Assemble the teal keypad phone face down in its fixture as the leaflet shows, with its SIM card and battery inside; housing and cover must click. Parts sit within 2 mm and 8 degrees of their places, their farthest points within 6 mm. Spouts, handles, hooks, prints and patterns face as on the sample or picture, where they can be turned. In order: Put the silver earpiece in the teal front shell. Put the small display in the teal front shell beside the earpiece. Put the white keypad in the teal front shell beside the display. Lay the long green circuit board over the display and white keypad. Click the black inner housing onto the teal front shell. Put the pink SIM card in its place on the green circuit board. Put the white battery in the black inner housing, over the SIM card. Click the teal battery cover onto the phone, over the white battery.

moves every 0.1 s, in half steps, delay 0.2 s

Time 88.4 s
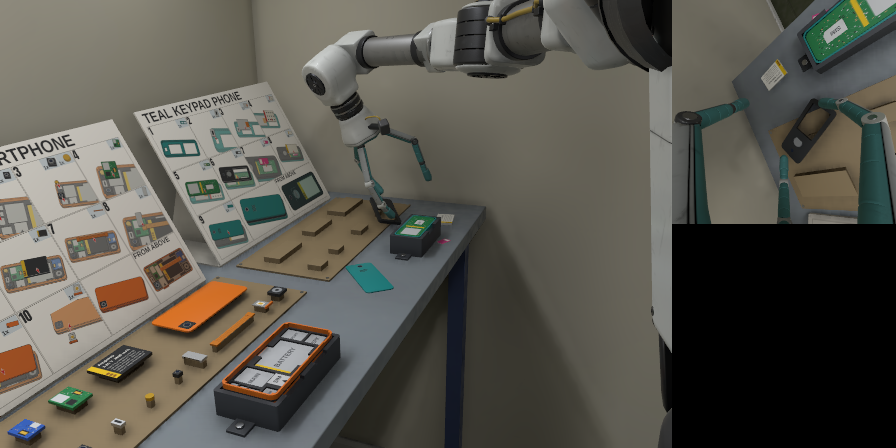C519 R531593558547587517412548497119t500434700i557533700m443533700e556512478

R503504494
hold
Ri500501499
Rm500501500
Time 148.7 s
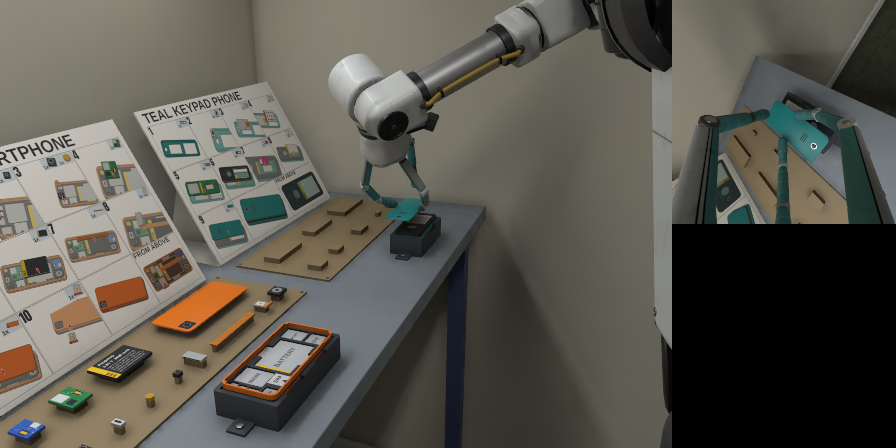C519 R532584522531577557465564432047t500468700i524513702m472514701e595495476

hold
hold
hold
R513504494500500502500
R523514491498502504500
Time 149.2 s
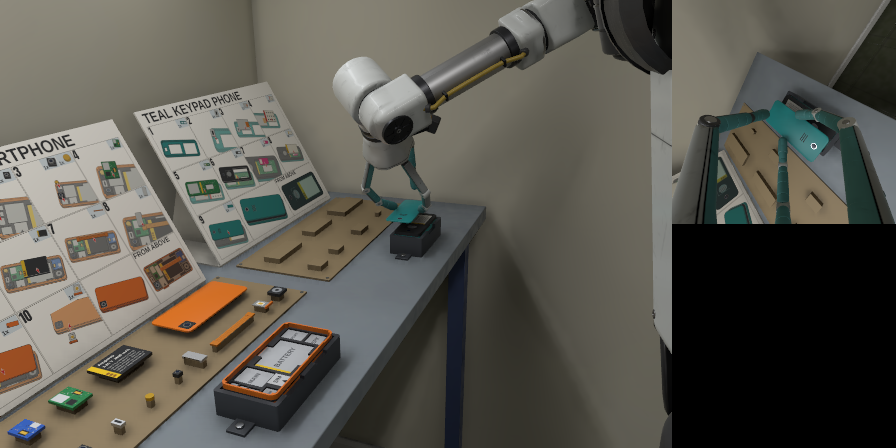C519 R532585522530577557466564431047t500468700i524513702m472514701e597496476

R528522489497502506500
R523526491497502506500
R513524494
R506522497
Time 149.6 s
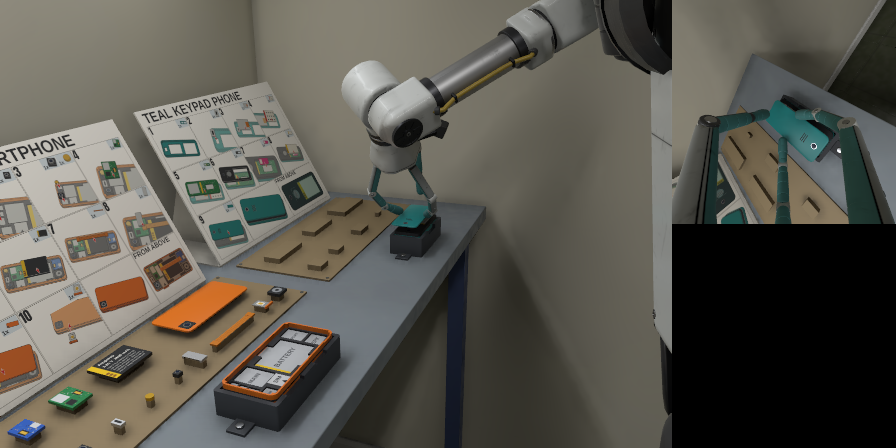C519 R535587521528578556464563431047t500468700i524513702m472514701e599495475

R502518498
R502520498
R502522500498500500500i494503500m506503500
R504526502i497505501m504504501
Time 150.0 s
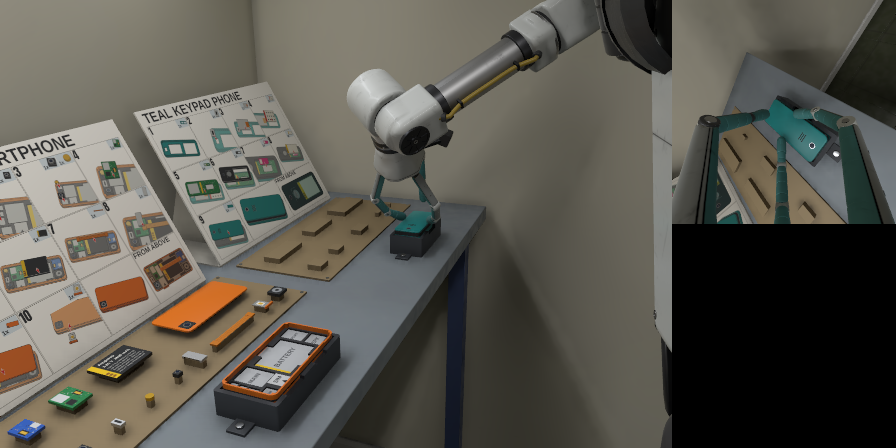C519 R536591520528578556463562431044t500468700i524508700m472510700e599495475

R504530502i497507501m503506501
R505534505i495506501m505505501
hold
hold
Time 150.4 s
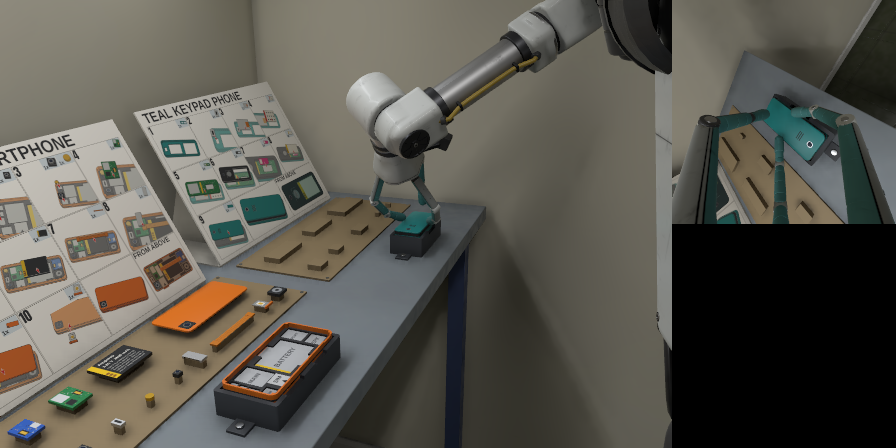C519 R535592520527578556463562431043t500468700i524503699m473505699e598495475

hold
hold
R509514509
R511502509
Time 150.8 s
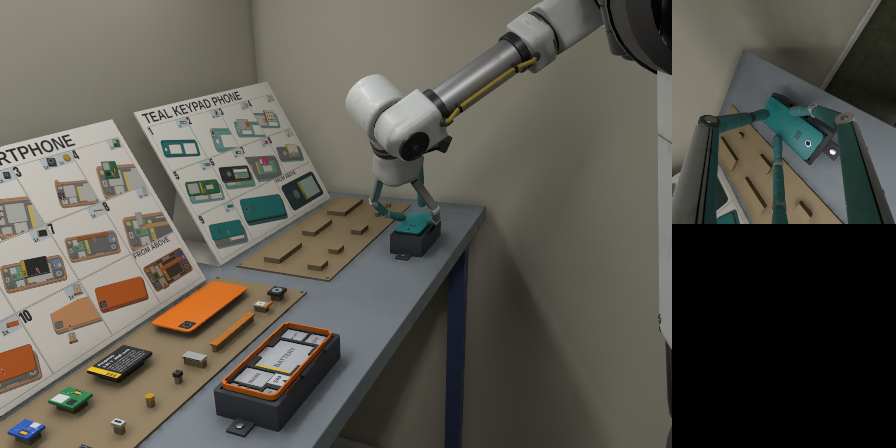C519 R535592519527578556463562431043t500468700i525501699m473503698e598495475

R509492509
R509484507500498498500
R507486505500490498500
R506488501500482500500i494501500m507500500e530496490
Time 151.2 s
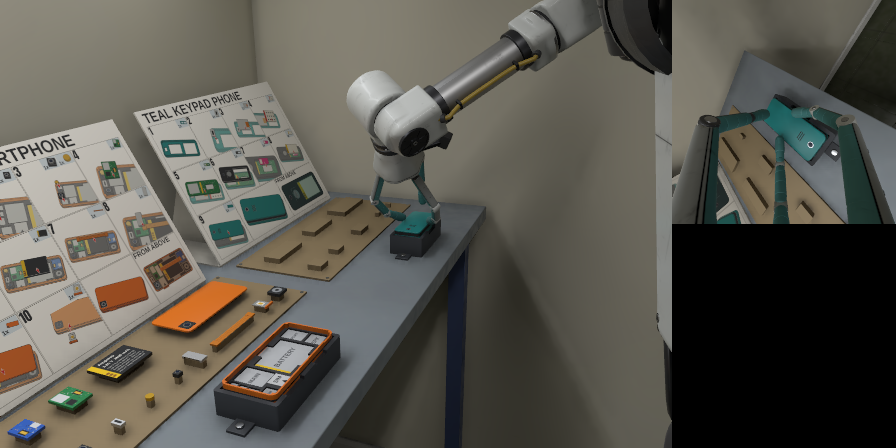C519 R535591520527579555463562430044t500468700i524508701m473509700e599495475

R504490499502484500500i492497499m508497499
R502492496502490500500m508496498
R502494496i493496499m506498499
Ri494498499m506500499
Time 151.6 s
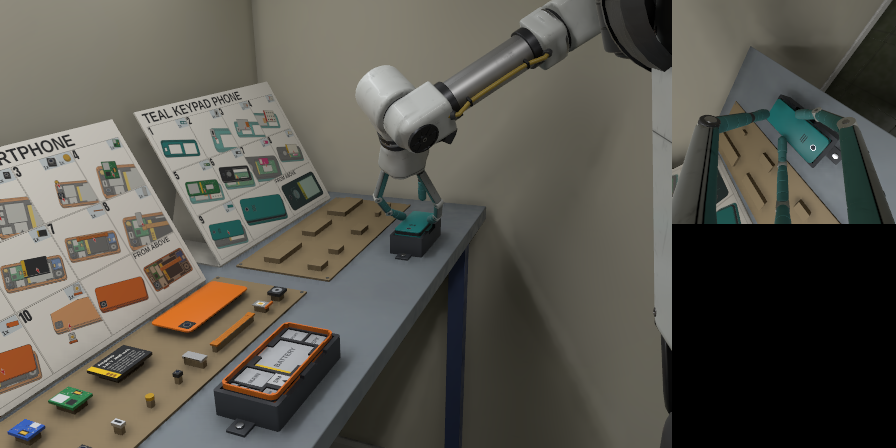C519 R536590521523579557469561427046t500468700i524512702m473512702e603494474

hold
hold
R500498498500510500500
R498498498500518500500
R498500498500518500500
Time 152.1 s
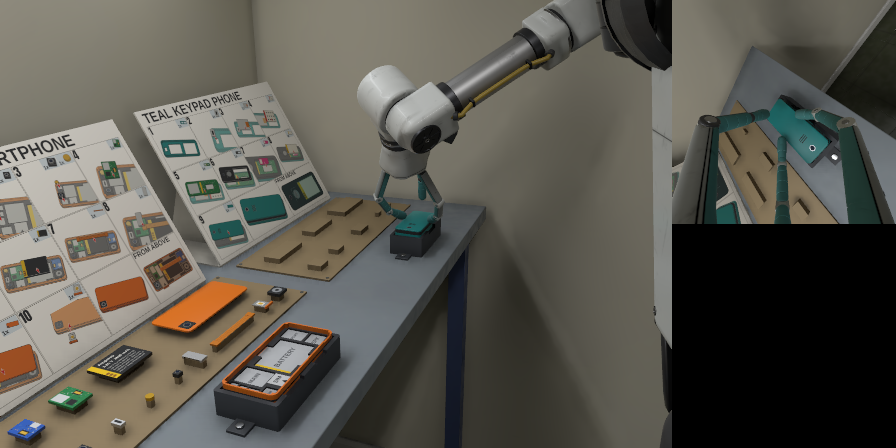C519 R536589521523579558470562427046t500468700i524512702m473512701e603494473

R498502498
R502502496
R502500496
hold
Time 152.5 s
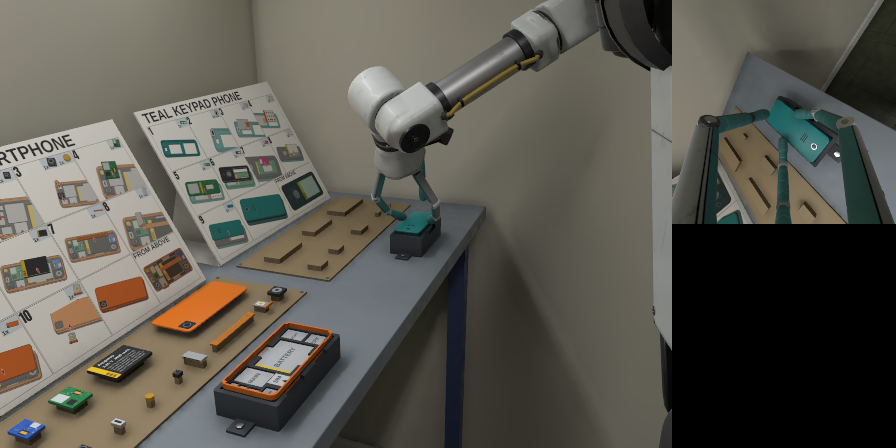C519 R536590521528579555464562430046t500468700i524511702m473513701e600495474

hold
Ri507504500m493504500
hold
Ri508504501m492505501
Ri506504500m494504500
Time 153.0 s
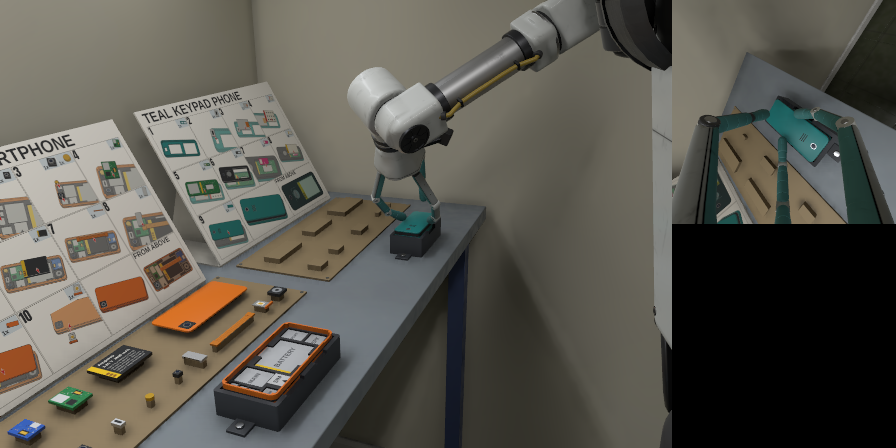C519 R536590521528579555464562430046t500468700i524511702m473513701e600495474

Ri503503499m499502499
Ri502503498m502501498
Ri500502498
hold
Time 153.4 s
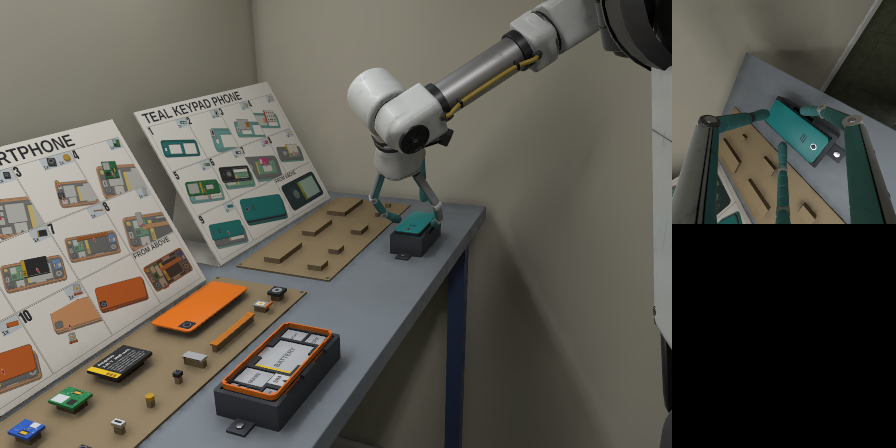C519 R536590521528579555464562430060t500468700i533517702m465518701e600495475

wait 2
R500494498t500492500i501502500m499502500
R502490498t500488500i505503500m495503500
R502482498
R502474496
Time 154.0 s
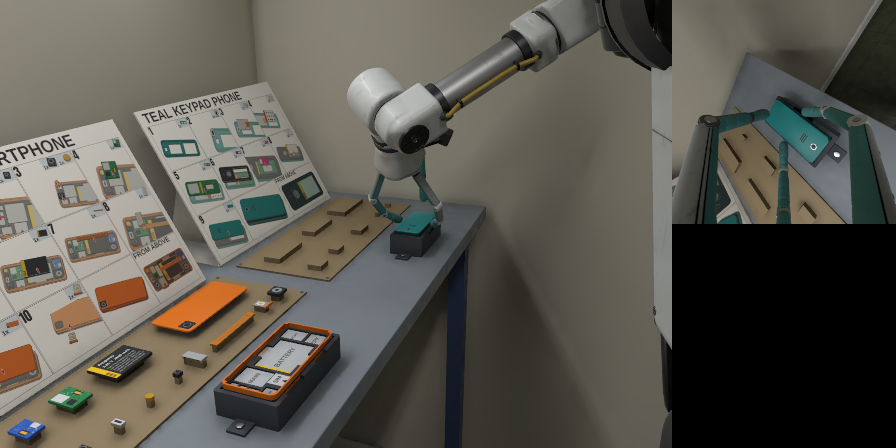C519 R536590521528579555464562430061t500466700i533519700m467519700e600495475

R499454494
R497434490
R496410487
R496398483e525502491
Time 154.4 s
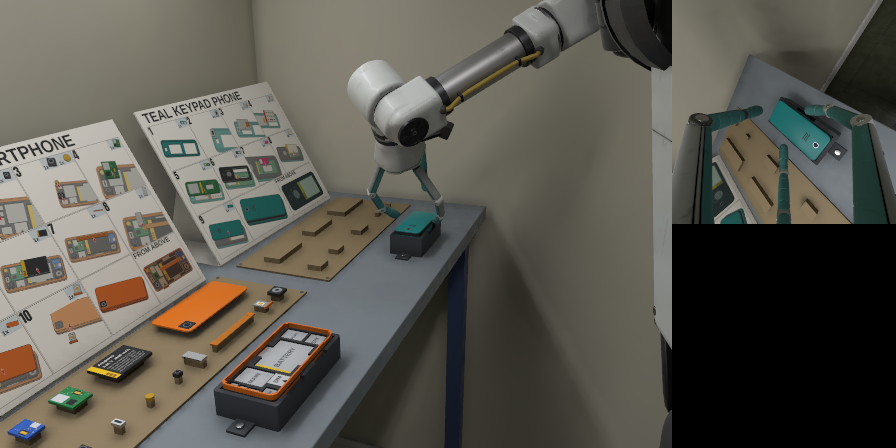C519 R536585521528579555464562430074t500456700i538521700m462521700e602494474

R496400483
R494412483
R496436485
R497456490
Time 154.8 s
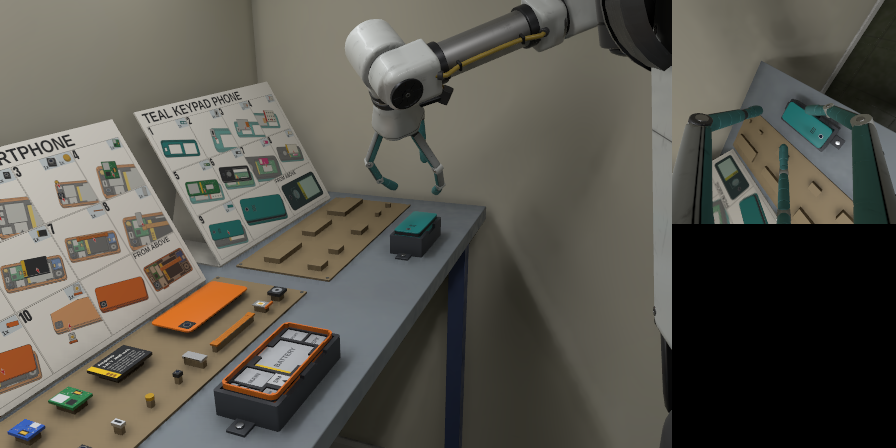C519 R535571519527579555463562430074t500456700i538521700m462521700e605494472

R499476494
R500488496
hold
hold
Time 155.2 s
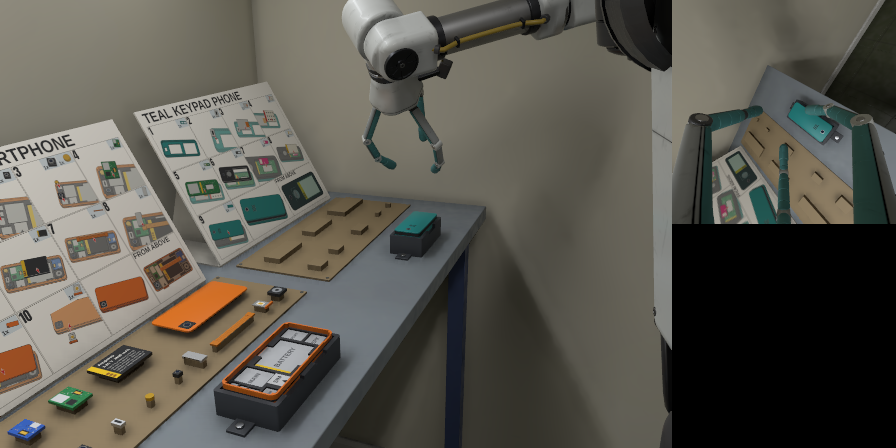C519 R534563517528579555464562430074t500456700i538521700m462521700e606494472

hold
hold
hold
hold
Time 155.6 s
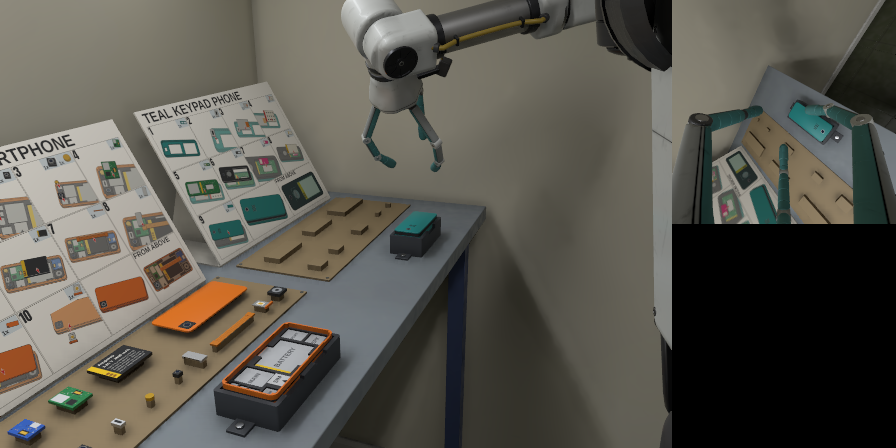C519 R534562517528579555464562430074t500456700i538521700m462521700e605494472

hold
hold
hold
hold
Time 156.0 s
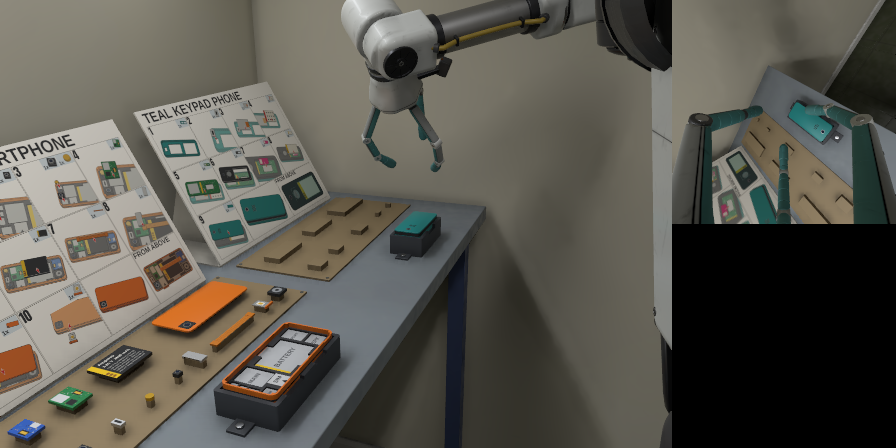C519 R534562517528579555464562430074t500456700i538521700m462521700e605494472

done
